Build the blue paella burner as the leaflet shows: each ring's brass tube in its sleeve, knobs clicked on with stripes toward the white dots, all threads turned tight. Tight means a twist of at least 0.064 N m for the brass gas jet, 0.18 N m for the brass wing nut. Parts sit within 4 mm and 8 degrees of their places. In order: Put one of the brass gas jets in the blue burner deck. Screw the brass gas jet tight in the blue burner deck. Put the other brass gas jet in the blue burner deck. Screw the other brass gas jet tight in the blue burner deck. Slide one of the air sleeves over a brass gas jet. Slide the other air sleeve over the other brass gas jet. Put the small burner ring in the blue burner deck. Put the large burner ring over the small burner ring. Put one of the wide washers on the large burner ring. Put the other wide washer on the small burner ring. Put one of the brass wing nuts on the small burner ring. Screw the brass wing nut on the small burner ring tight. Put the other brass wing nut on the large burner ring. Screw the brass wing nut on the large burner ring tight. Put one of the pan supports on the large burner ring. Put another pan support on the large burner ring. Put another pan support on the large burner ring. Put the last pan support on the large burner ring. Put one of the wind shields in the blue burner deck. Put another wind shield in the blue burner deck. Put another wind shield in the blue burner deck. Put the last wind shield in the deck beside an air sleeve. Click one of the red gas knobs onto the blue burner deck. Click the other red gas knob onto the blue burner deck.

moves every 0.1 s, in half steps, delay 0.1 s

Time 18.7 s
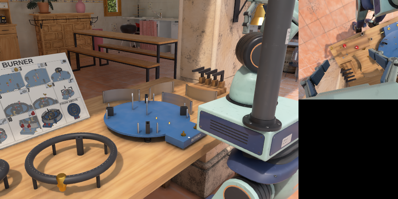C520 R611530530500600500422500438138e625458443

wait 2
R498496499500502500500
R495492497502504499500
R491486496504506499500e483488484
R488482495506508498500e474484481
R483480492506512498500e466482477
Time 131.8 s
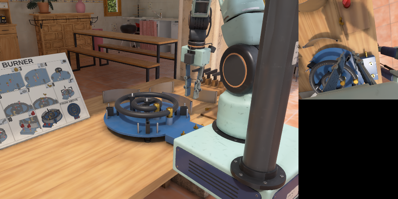C520 R546585504500600510573507432028e540455430

R596506595506500492500
R595508595506498492500e520544563
R595508595506498492500e523548564
R595508595506500492500e531552562
R595508595507500494500e536558560
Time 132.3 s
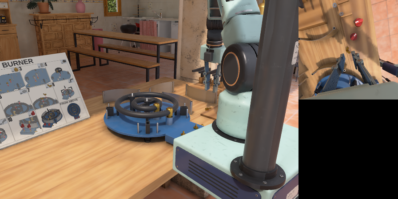C520 R574586532507599513574504433028e549470452

R595512595507500494500
R593520596507500494500
R590532593507500494500
R577548579507498494500
R557560558507498494500
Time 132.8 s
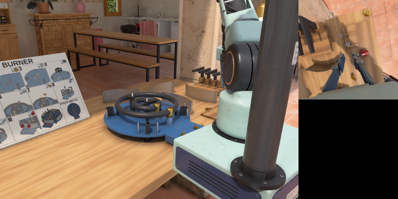C520 R598594556512598516575502434028e562493468

R533558536
R511544516
R499526504
R496510501
hold
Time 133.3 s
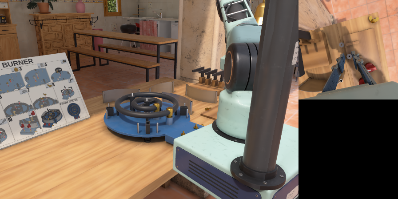C520 R603604561513597518575502434027e565502472

hold
R500510500
R500520500502500499500
R500524500
R499518498
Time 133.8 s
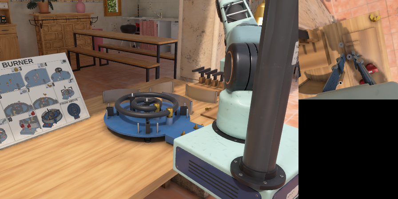C520 R602606561513597519575503434027e565502472

R500510500
R500502500500500500492
hold
hold
hold
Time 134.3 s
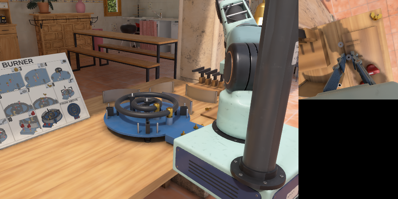C520 R602608561513597519575503434021e565503473

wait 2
R500478500502500499500
R495452497501498498500e485468490
R474428489503492497500e469440478
R448424480505488494500
R417440466507486494500e451410452
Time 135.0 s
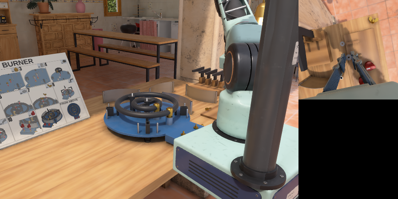C520 R600599560514597521577503437021e562496470

R391464455507484494500e445416447
R380480452507484494500
R378484452507482494500
R379484450508480493500
R381484449508480493500
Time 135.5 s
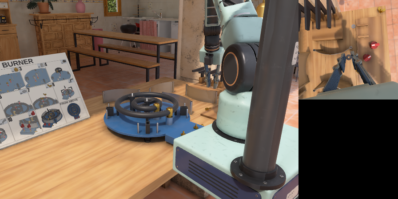C520 R572589548515594531586503449021e546474455

R379484450508482493500
R377484451509482495500e428470440
R377484451509480495500
R380484452509480495500
R377486451509480495500
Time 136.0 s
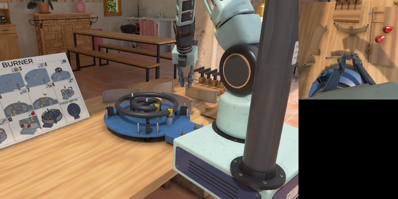C520 R536584533513589544595502468021e524463434

R377484451509480495500
R377484451512482497500
R377484451512482497500e432504424
R377486451510482497500e436510423
R382488453508484498500e444512429
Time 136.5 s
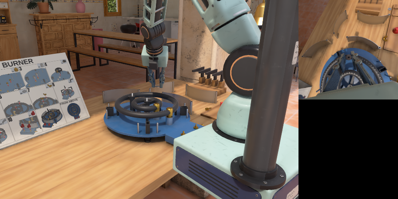C520 R505580520508584554599501484021e510462418

R400498458506488498500
R424506468506490500500
R460518485
R486522496
R498516501
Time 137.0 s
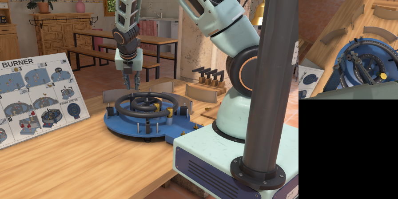C520 R482580510502580560600501495021e498467405

hold
hold
R500500500
R500502500
R500508500496500499500
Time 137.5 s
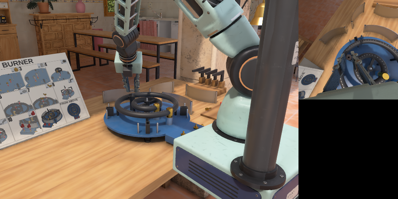C520 R482582510502580560600502495021e498467405

R500514500494500500500
R501514502494500502500
R502512499
R500506500
R500504500
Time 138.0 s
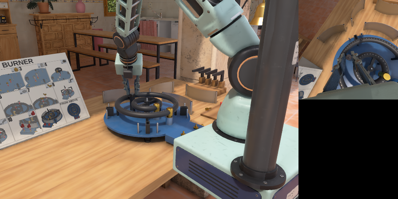C520 R482585511502582557600502495021e499467409

hold
hold
R500504500
R500508500500500500506
R500508500
hold
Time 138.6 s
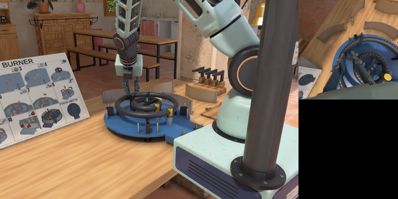C520 R482586511502582557600502495027e498468409

hold
hold
hold
R500484500
R504470501500502500500
R524472510496510501500
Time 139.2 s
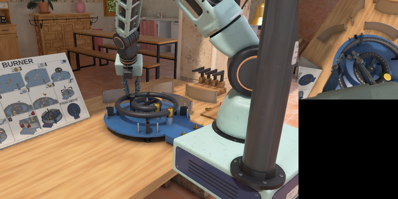C520 R482583511502582557600502494028e500466408

R548484521492522500500
R582496537486538502500e515504544
R605502546481552506500e519512563
R619508551478560509500
R621512550478564511500
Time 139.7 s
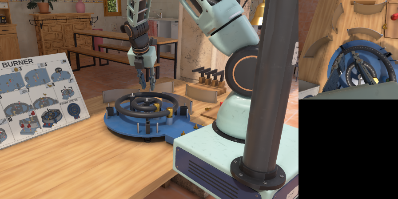C520 R502581519516589543593502462028e503467417

R621512552479568514500
R621514552480572518500e541542598
R621512552483574522500e552548599
R618512555486574523500e567552599
R619512557489574526500e582556597
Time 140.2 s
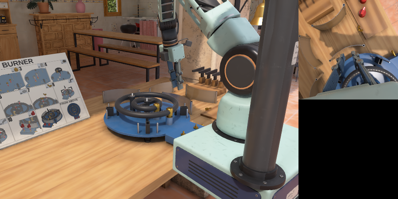C520 R538585535518598510542501409028e518480449

R617514557493574527500e595558589
R615514560498572528500e604560576
R614512562502572529500e611562565
R617512564506572527500e616562554
R615512564510570526500e613560538
